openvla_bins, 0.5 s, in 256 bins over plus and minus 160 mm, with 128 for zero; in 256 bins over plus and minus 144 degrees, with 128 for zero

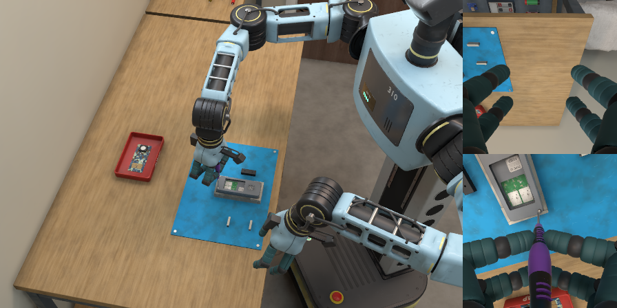R -51 50 1303, -2 63 78, -49 68 -55, 3, tips 18 -10 107, 19 9 107, -19 5 109, -19 -5 109. L 77 199 1060, -35 53 78, -19 77 -61, 58, tips 19 37 131, 19 -36 131, -19 -37 131, -19 36 131. Base. Camera 1135, 0 -62 -79

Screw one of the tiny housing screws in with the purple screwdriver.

128 128 126 128 128 128 0 128 128 128 128 128 128 128 128 128 128 128 128 128 128 128 128 128 128 132 128 128 128 128 128 128 128 128 128 128 128 128 128 128 128
